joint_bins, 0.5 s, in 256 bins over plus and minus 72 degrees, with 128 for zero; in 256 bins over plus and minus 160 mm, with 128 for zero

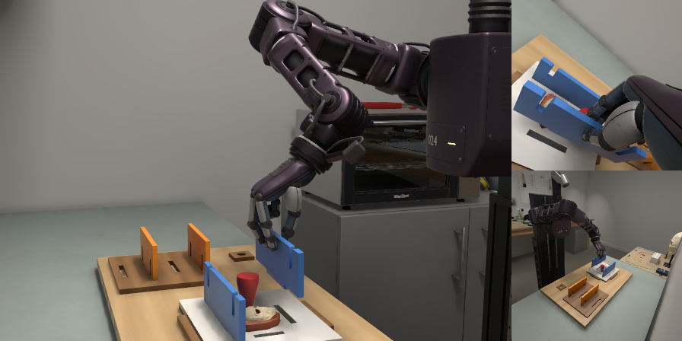R joints 108 -1 -117 112 62 -74 122, 430 103 138, -1 0 -100, 100 -2 -1, 4, tips 12 29 105, 21 44 106, 6 47 105, -9 35 50, -18 34 45. Torso joints 634. Base. Camera 637 905 356, -21 -97 -14, -98 22 0

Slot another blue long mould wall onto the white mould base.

111 126 133 123 117 117 126 1 128 128 128 128 128 128 128 128 128 128 128 128 128 128 128 129 128 128 128
